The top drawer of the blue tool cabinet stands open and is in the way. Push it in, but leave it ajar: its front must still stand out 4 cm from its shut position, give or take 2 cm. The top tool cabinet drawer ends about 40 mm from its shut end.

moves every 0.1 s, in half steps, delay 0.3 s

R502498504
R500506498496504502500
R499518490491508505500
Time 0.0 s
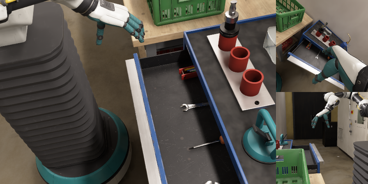C551 R470636411500600500599500516096t515488623i521606624m504606625r487607622l472604602e399564348

R500536478483514509500
R499554462477520510500
R496566453473522512500
R493574447473524512500
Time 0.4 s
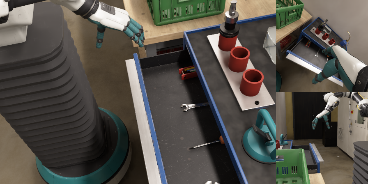C551 R470639409497600496599503512096t515488623i521606624m504606625r487607622l472604602e400562350

R485578442473524510500
R477580442473524508500
R471580441473522506500
R465580443476520502500
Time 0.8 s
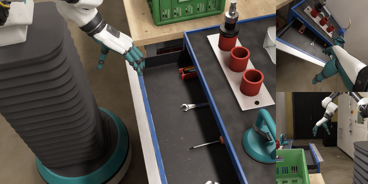C551 R468654397486597478599512493096t515488623i521606624m504606625r487607622l472604602e411551362

R463580446478516496500
R461582446479512492500
R468578453483506488500
R477574462489500487500
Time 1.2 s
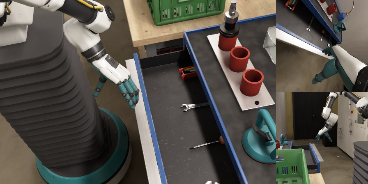C551 R462672383479591464596513475096t515488623i521606624m504606625r487607622l472604602e428555370

R488560475495496486500
R493544485499494486500
R497528494501494490500
R498516498501496494500
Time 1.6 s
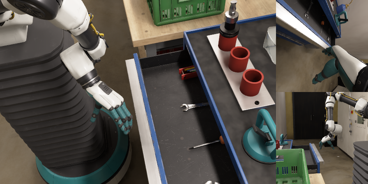C551 R456689373485589456596502471096t515488623i521606624m504606625r487607622l472604602e444569375

R500506500
hold
hold
hold
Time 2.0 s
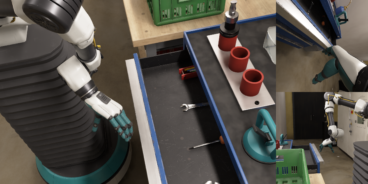C551 R456695371492590456597496475096t515488623i521606624m504606625r487607622l472604602e449578375

hold
hold
R497496506
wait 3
R506496503500498498500
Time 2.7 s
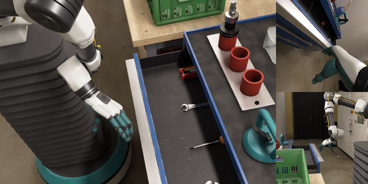C551 R456695371492590456597496475096t515488623i521606624m504606625r487607622l472604602e449578376

R514494503502496498500
R520494504504496500500
R526496504506496501500
R534498505508494499500
R544496506508492499500
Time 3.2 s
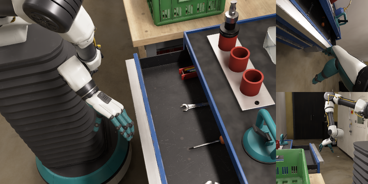C551 R458695371493590457597496476096t515488623i521606624m504606625r487607622l472604602e448577375

R558496505510488499500
R572496504514486499500i502507498m501505499
R578498505516486499500i502508497m502506499
R578498505514486499500i502508497m502507499
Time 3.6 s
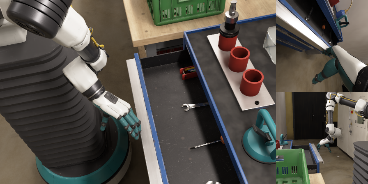C551 R464695372495592461598497479096t515488623i520600626m503602626r487607622l472604602e444576369

R578498505514486499500i502508497m502507499
R574498505514488499500i501508497
R566498504514488501500i501508497m502507499
R560498505512488501500
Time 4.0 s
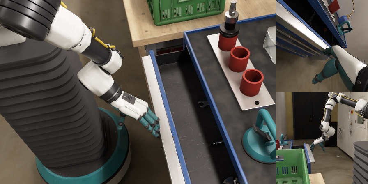C551 R479695373499596471599498489096t515488623i521603625m503603626r487607622l472604602e440574367

R546498504510492499500
R536498503508494499500
R524498504i500503499
R514498503502496500500i500502499m500502499
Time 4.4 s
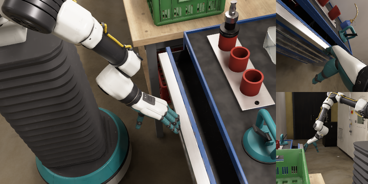C551 R493695373501598480600499497096t515488623i522607624m504607625r487607622l472604602e443573371

Ri499501499
Ri500501500m500502499
R502498502m500502499
Ri499500500
